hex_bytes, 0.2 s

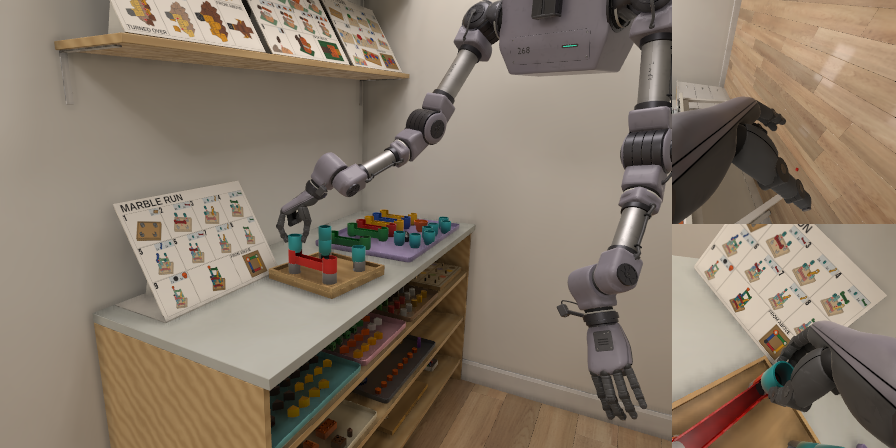R -117 360 1289, 0 100 -2, -98 1 19, 32, tips 15 22 124, 22 69 125, 5 69 125, -12 43 56, -28 41 51. L 576 563 848, 54 84 -4, 53 -31 79, 96, tips 15 12 123, 26 -105 124, 5 -106 125, -16 -106 122, -40 -102 103. Base. Camera 1224, 0 24 97, 100 0 0

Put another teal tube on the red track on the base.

7F7807814800800800D277EB78B81E807839814800833810800800800800800800800800800800800800000800800800800800800800800800800800800800800800800800800
